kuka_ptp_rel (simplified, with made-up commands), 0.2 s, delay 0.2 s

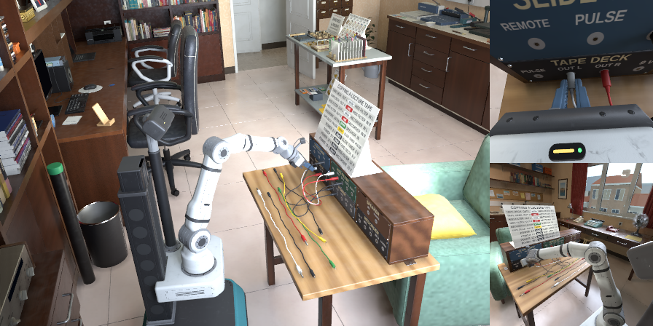R joints -36 19 93 -39 30 54, 643 333 800, 72 13 -69, 17 -98 0, 12. Torso joints 124. Camera 257 -1567 1862, 3 88 -47, 100 -7 -7

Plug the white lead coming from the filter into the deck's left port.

PTP_REL {A1 -0.15, A2 -0.14, A3 0.14, A4 -0.18, A5 0.07, A6 0.25}
GRIP(26.5)
